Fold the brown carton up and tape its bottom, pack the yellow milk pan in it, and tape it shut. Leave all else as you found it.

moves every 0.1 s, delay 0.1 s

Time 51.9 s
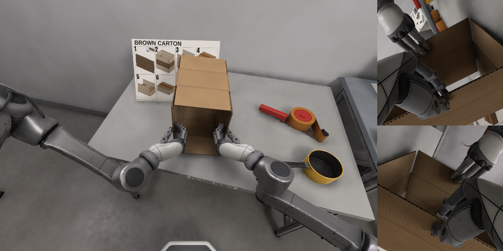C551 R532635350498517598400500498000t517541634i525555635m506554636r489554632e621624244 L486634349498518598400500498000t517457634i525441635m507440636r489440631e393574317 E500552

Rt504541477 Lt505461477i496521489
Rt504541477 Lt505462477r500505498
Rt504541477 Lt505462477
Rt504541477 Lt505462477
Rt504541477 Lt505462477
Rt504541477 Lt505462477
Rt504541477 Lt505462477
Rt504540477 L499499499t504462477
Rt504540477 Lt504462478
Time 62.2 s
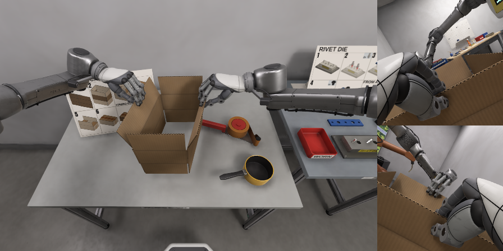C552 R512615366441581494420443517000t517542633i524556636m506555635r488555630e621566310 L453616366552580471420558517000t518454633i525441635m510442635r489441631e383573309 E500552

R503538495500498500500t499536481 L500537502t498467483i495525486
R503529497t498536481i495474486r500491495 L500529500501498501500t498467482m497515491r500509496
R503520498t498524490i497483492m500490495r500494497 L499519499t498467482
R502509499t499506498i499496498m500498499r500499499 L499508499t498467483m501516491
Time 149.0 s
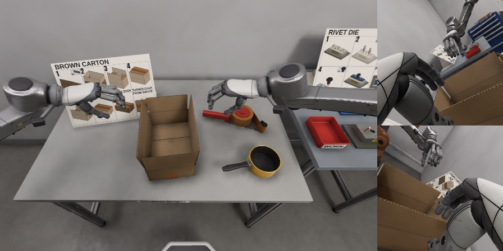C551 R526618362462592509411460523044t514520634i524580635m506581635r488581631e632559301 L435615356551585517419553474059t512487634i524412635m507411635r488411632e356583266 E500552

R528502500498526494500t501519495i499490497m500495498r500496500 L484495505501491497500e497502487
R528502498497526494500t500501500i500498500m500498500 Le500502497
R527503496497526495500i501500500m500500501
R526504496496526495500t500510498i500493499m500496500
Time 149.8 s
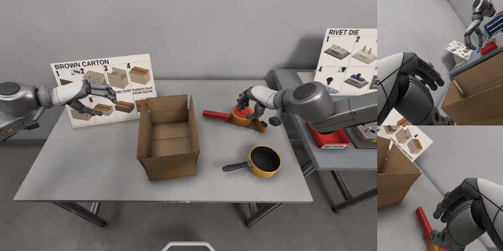C552 R551623361489598519454478586021t516534633i525570635m506572635r489573631e633528298 L429613359552582525426557464059t512487634i524412635m507411635r488411632e354584260 E500552

R521513488493526497500e501513502
R520514487493526497500e498515505
R519514486494526498500e495511508
R517515485494526499500e492509511
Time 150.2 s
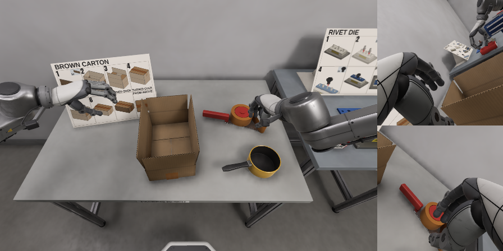C552 R560628356498599512489488599027t515529634i525573635m506572636r489573631e634532298 L429613359552582525426557464059t512487634i524412635m507411635r488411632e354584260 E500552

R516516484493527499500
R515517483493527500500
R514519482494526501500
R514520480494526501500e492513511
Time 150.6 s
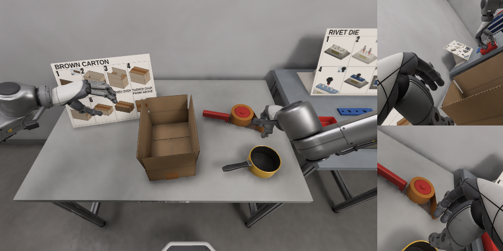C552 R567634351500600504523496597027t515529634i525573635m506572636r489573631e632536301 L429613359552582525426557464059t512487634i524412635m507411635r488411632e354584260 E500552

R512520480494524502500e493513509
R510519480495522502500e494512508
R509518481495521502500
R508516482496519502500
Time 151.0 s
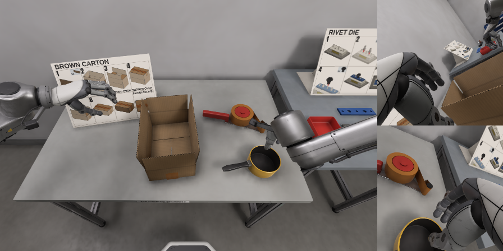C552 R573643341497600496559505581027t515529634i525573635m506572636r489573631e631541303 L429613359552582525426557464059t512487634i524412635m507411635r488411632e354584260 E500552

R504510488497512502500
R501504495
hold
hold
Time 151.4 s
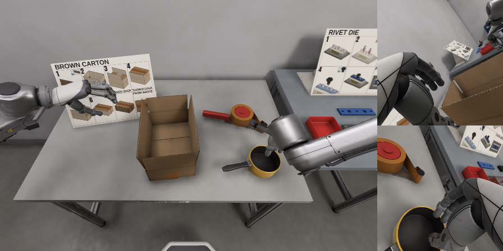C552 R574647338494600494570509571027t515529634i525573635m506572636r489573631e630544304 L429613359552582525426557464059t512487634i524412635m507411635r488411632e354584260 E500552

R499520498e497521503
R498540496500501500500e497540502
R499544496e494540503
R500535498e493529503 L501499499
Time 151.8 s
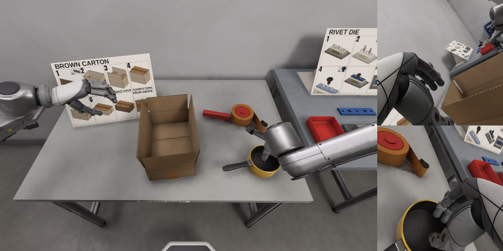C552 R574657337494600493571509570027t515529634i525573635m506572636r489573631e630552305 L429613359552582525426557464059t512487634i524412635m507411635r488411632e354584260 E500552

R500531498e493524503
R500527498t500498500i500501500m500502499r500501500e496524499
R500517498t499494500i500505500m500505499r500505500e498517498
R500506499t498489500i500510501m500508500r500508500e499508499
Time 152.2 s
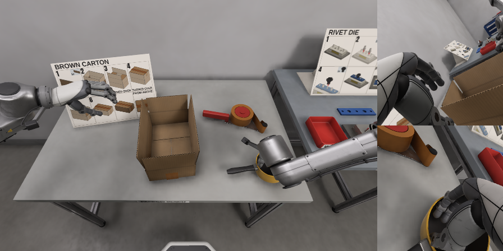C552 R574670336494600493571509570028t515529634i525573635m506573635r488574631e627563305 L429613358552582525426557464059t512487634i524412635m507411635r488411632e354584260 E500552

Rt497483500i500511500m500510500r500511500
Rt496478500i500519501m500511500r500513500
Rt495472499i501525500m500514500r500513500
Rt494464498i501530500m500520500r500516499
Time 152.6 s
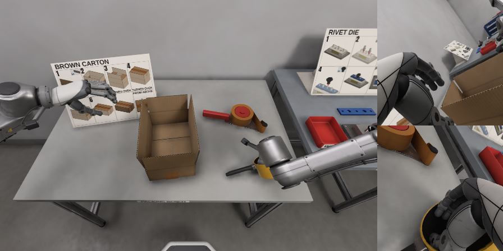C551 R574670337494600493571509570033t515528633i524575634m507580635r489583632e627565305 L429613359552582525426557464059t512487634i524412635m507411635r488411632e354584260 E500552

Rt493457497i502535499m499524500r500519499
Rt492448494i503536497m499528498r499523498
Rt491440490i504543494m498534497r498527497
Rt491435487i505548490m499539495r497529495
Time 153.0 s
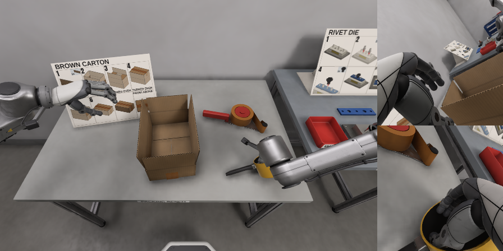C551 R574669337494600493570509570041t515530635i522586635m506589635r491594633e628564305 L429613359552582525426557465059t512487634i524412635m507411635r488411632e354584260 E500552

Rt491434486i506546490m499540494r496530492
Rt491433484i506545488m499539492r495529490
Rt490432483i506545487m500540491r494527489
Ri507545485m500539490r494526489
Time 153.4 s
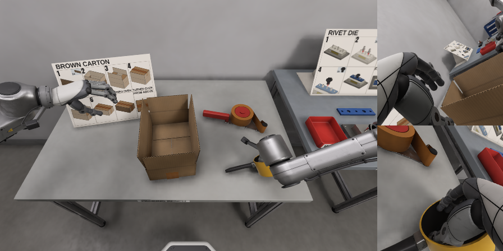C551 R574668337494600493571509570048t515532637i523592637m505601636r492607633e628564306 L429613359552582525426558465059t512487634i524412635m507411635r488411632e355584261 E500552

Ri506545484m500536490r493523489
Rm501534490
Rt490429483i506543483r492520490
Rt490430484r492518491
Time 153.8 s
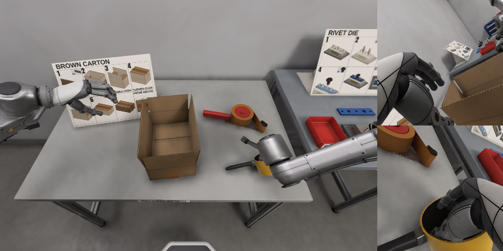C551 R574668338494600493571509570051t516535637i524597638m506608636r491613630e628564306 L429613359552582525426558465059t512487634i524412635m507411635r488411632e355584261 E500552

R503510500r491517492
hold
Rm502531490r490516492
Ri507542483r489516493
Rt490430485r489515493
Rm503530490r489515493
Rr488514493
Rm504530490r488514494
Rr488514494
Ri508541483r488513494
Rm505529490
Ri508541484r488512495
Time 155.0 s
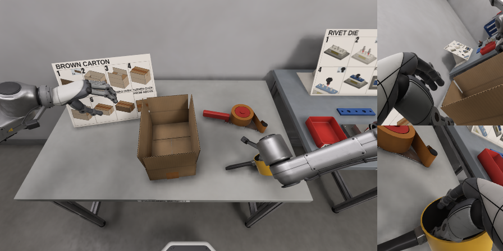C551 R574668337494600493571509570051t516536637i523597638m505609636r490612630e628564306 L429613359552582525426558465059t512487634i524412635m507411635r488411632e355584262 E500552

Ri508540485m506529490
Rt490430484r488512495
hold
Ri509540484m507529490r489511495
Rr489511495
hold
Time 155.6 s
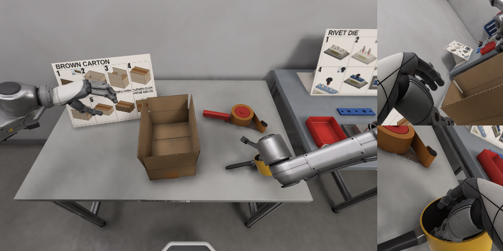C551 R574668338495600493571508570053t516534637i524597638m506608636r489610631e628564306 L429613359552582525426558465059t512487634i524412635m507411635r488411632e355584261 E500552

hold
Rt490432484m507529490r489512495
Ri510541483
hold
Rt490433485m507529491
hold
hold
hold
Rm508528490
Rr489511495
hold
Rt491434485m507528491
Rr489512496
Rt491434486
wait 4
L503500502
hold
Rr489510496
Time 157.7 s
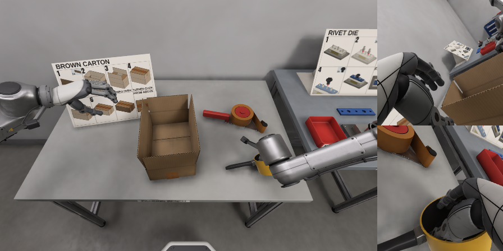C551 R574668338495600493571508570053t515534637i524597638m507609636r489610631e628564306 L429613360552582525426558465059t512487634i524412635m507411635r488411632e355584262 E500552

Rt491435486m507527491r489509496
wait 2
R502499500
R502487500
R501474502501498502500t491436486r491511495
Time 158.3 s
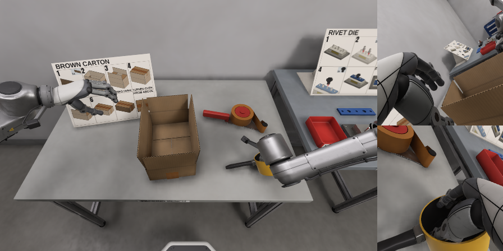C551 R574667337495600493571508570055t515533638i526599638m507610635r487609632e628563306 L429613360552582525426557465059t512487634i524412635m507411635r488411632e355584262 E500552

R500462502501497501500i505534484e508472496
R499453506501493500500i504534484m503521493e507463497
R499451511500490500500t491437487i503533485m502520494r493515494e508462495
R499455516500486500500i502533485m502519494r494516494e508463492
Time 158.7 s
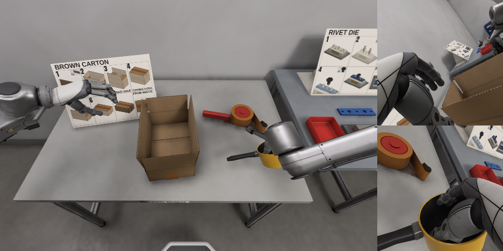C552 R573651339494600494565508575060t515533638i528604637m510614635r486605632e631553303 L429613359552582525426557465059t512487634i524412635m507411635r488411632e354584260 E500552

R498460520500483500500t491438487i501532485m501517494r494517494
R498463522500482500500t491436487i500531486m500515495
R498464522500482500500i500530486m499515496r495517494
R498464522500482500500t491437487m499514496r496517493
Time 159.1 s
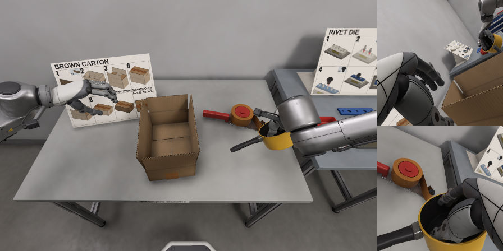C552 R572634347496600492545509589060t515533638i526606636m509613635r486607632e634539299 L429613359552582525426557464059t512487634i524412635m507411635r488411632e354584260 E500552

R498464521500482500500i501528487r496517493
R498464521501481500500t491438487m498513497r497517492e500474492
R498464522501481500500i503526489m497512497r497518492
R498464522501482500500t491439487i504525490m496511497r497519492
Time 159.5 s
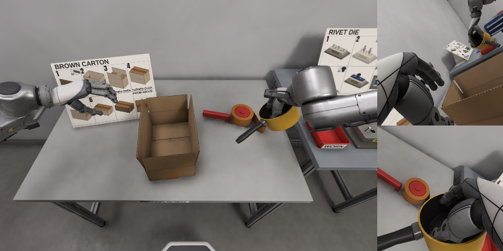C552 R572622356498600491523509597062t515533638i523610634m510613635r487607632e636528294 L429613359552582525426557464059t512487634i524412635m507411635r488411632e354584260 E500552

R498466520500483500500i505524490m496510497r496520492
R499478512500489500500i505523491m496509498r496520492
R500491504i506522491m496508498r495521492
Rt491441487i506521492m497507498r495521491
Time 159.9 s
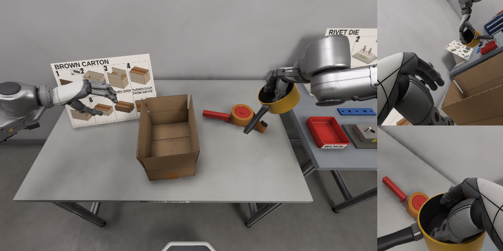C552 R571609364500600491500509600063t515532638i523610634m507613635r489607632e635520292 L429613359552582525426557464059t512487634i524412635m507411635r488411632e354584260 E500552

Ri506520493m497506499r494521491
Rt492442488i506519494
Ri506518494m499504499
Rm500503499r493522490 L500499498
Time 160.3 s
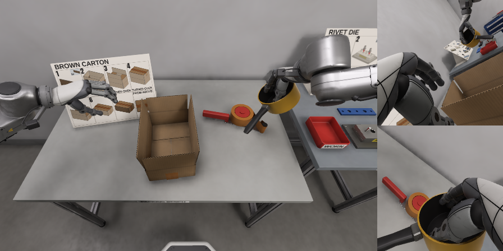C552 R571609364500600491500509600063t515532638i524609635m504613635r490607632e635520291 L429613359552582525426557464059t512487634i524412635m507411635r488411632e354584260 E500552

Ri507519493m501502499r492522490 L499499497
Rt492443488r492523490
Rm501501500r491524490
Ri508519492m502500500 L500499499
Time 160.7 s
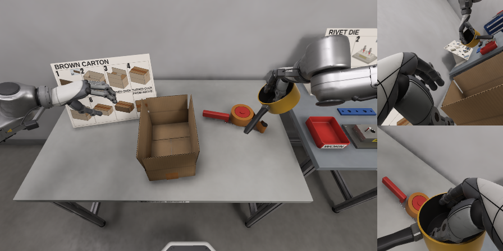C552 R571609364500600491500509600063t515531638i524608636m505613635r490607632e636520291 L429613358552582525426557464059t512487634i524412635m507411635r488411632e354584259 E500552

Rr490523490
Rt492444488m502499500
Rm501498500r490522490
Rr489521490
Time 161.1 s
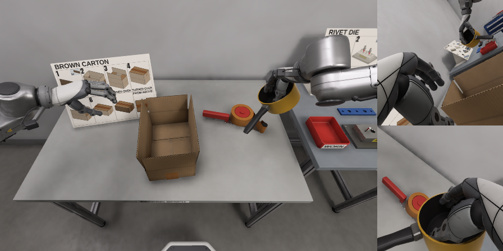C552 R571609364500600491500509600063t515531638i524609635m506612635r490608632e635520291 L429613358552582525426557464059t512487634i524412635m507411635r488411632e354584260 E500552

Ri508518493m500497500
Rt493452487
Rt494453487i506519493
Rt494455488i506519494
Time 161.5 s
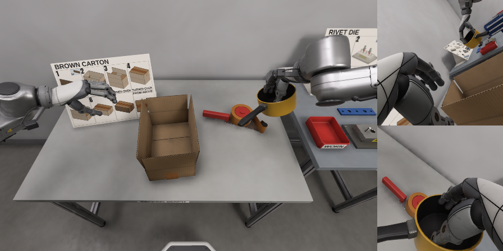C552 R571609364500600491500509600071t513520638i526607635m507607635r488607631e636520292 L429613358552582525426557464059t512487634i524412635m507411635r488411632e354584260 E500552

Rt494456488i505519494m499504500
Rt494457488i505518494
Ri505519493m499505500r491524492
Rt494459489i505520493r491525492
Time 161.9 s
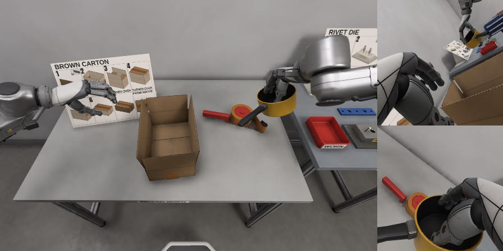C552 R571609364500600491500509600071t513519638i525606636m506606636r488606631e635520292 L429613358552582525426557464059t512487634i524412635m507411635r488411632e354584260 E500552

Rt494460489i505520493m500505500
Rr492525491
Rt495461489i505520492m500505499r492525491
Rt495461490
Rt495462491i504520492
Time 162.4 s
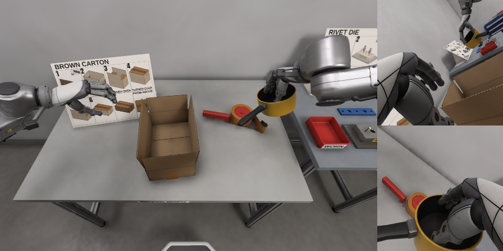C552 R571609364500600491500509600071t513520638i525607636m506608636r488609631e635520292 L429613358552582525426557464059t512487634i524412635m507411635r488411632e354584260 E500552

Rt495463491
Rr493521491
Rt494464495i501511496m500502499r497512496
R489498500500497501500t494470499i500501499m500501499r500505498
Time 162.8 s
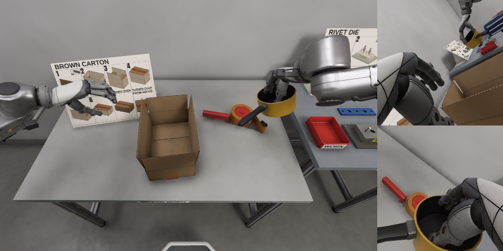C552 R571609364500600491500509600060t515530636i525606637m507606636r488608632e635520292 L429613358552582525426557464059t512487634i524412635m507411635r488411632e354584260 E500552

R471498501499491502500t494473500i500499500m499502500r500505499
R459497501499487502500t495475499i500501500m499505500r500507498e483498523
R455497501499486503500t496477498e479496525
R455497501499486503500t496477497i500504499m499508499
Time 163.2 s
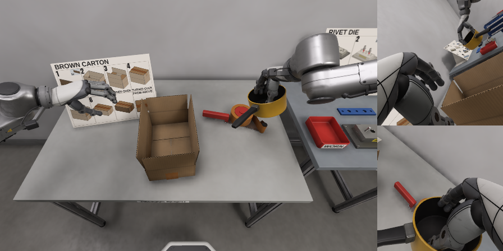C552 R560609365499599490489510599064t513521637i524602637m507600636r489600633e631520297 L429613359552582525426557464059t512487634i524412635m507411635r488411632e354584260 E500552

R456496501499486503500t496477497
R457496501499486503500i501505499
R457496501499486503500t496476497
R457497502499487503500i501506499e474499523
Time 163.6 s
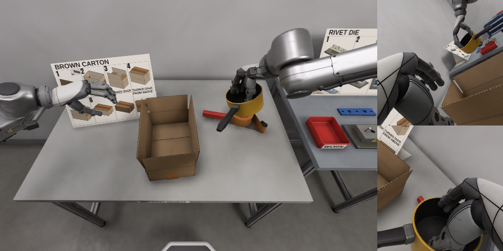C552 R542609365498599488468511594064t513519637i524602637m507598636r490599633e623520306 L429613358552582525426557464059t512487634i524412635m507411635r488411632e354584259 E500552

R457498501499488503500t496476497m499510499e471498523
R458498501500489503500e470499522
R460499501500490502500
R462499501500490502500
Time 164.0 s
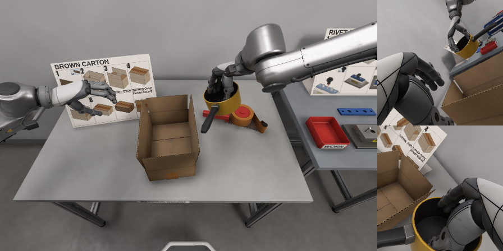C552 R523608366497599485451511587064t513519637i524602637m508598636r490599633e612519316 L429613358552582525426557464059t512487634i524412635m507411635r488411632e354584259 E500552

R462499501499490502500
R463500501499492502500
R463500501500492502500t496475497e469503516
R463501500500492502500e467502515
